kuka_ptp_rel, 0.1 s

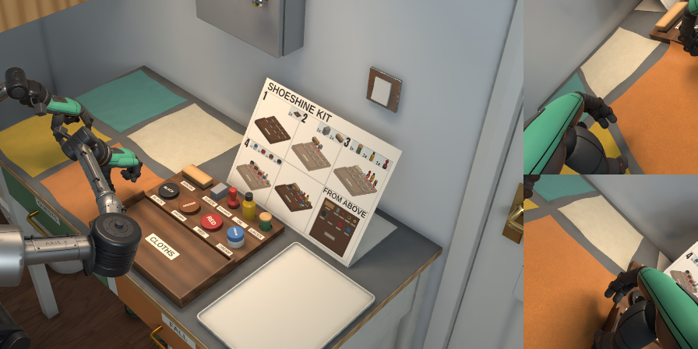R joints 75 19 -82 96 34 -78 69, 524 53 63, 0 0 -100, 99 16 0, 48, tips 15 16 124, 24 78 125, 6 79 125, -10 40 66, -22 39 59. L joints 24 41 -10 116 38 -83 17, 513 262 95, -1 0 -100, -99 15 1, 48, tips 15 -15 124, 24 -78 125, 6 -78 125, -10 -40 66, -21 -39 59. Torso joints 241. Base. Camera -69 -1127 1172, 51 57 -65, 74 -67 1

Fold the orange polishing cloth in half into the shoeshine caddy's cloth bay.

R: PTP_REL {A1 -0.06, A2 0.01, A3 -0.58, A4 -0.16, A5 -0.31, A6 0.50, A7 0.42}
R: GRIP(47.8)
L: PTP_REL {A1 -0.60, A2 -0.40, A3 -0.55, A4 -0.71, A5 -0.84, A6 1.35, A7 -0.13}
L: GRIP(48.1)
SET_torso({t1 -1.7})
